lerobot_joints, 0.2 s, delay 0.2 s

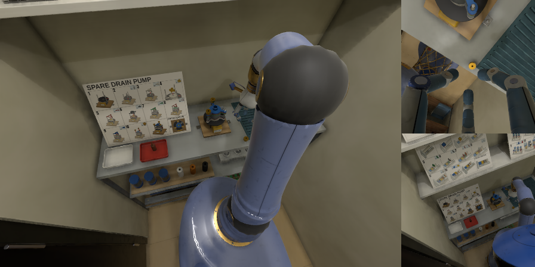R joints -5 9 -28 112 5 60 57, 417 -134 167, 0 0 -100, 13 -99 0, 36, tips 0 -26 147, 22 13 146, -22 13 146. Torso joints 510. Base. Head -11 55. Camera 11 137 674, 57 -11 -81, -18 -98 0
{"j1.pos": -5.4, "j2.pos": 9.0, "j3.pos": -28.5, "j4.pos": 112.0, "j5.pos": 4.9, "j6.pos": 60.0, "j7.pos": 57.1, "grip.pos": 25, "thumb_x.pos": 0.0, "thumb_y.pos": -26.0, "thumb_z.pos": 146.9, "index_x.pos": 22.3, "index_y.pos": 13.0, "index_z.pos": 146.1, "middle_x.pos": -22.1, "middle_y.pos": 13.3, "middle_z.pos": 146.2, "t1.pos": 510.3, "forward.pos": 0.0, "left.pos": 0.0, "turn_left.pos": 0.0, "pan.pos": -10.6, "tilt.pos": 54.6}

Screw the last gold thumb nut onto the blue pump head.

{"j1.pos": 4.8, "j2.pos": 13.8, "j3.pos": -23.4, "j4.pos": 118.4, "j5.pos": 6.8, "j6.pos": 49.1, "j7.pos": 2.0, "grip.pos": 25, "thumb_x.pos": 0.0, "thumb_y.pos": -25.9, "thumb_z.pos": 147.0, "index_x.pos": 22.4, "index_y.pos": 13.0, "index_z.pos": 145.9, "middle_x.pos": -22.7, "middle_y.pos": 13.4, "middle_z.pos": 146.1, "t1.pos": 510.3, "forward.pos": 0.0, "left.pos": -0.2, "turn_left.pos": 0.0, "pan.pos": -10.6, "tilt.pos": 54.6}
